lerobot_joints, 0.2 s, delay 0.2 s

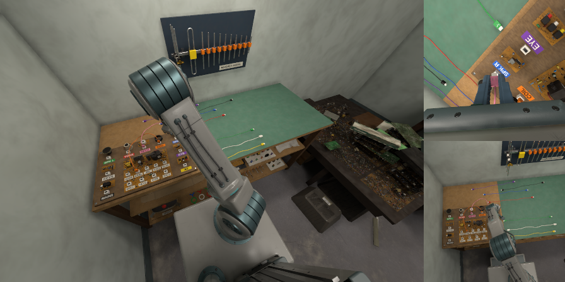R joints -33 34 -21 107 -3 31 -30, 585 107 139, 24 -16 -96, -71 64 -29, 13. Torso joints 520. Base. Camera -6 122 745, 58 -23 -78, -37 -93 0
{"j1.pos": -33.2, "j2.pos": 33.9, "j3.pos": -21.1, "j4.pos": 106.7, "j5.pos": -2.6, "j6.pos": 30.5, "j7.pos": -29.7, "grip.pos": 12, "t1.pos": 520.3, "forward.pos": 0.0, "left.pos": 0.0, "turn_left.pos": 0.0}

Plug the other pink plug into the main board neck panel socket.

{"j1.pos": -34.7, "j2.pos": 32.7, "j3.pos": -21.7, "j4.pos": 108.6, "j5.pos": -1.7, "j6.pos": 29.0, "j7.pos": -26.9, "grip.pos": 0, "t1.pos": 520.3, "forward.pos": 0.0, "left.pos": 0.0, "turn_left.pos": 0.0}
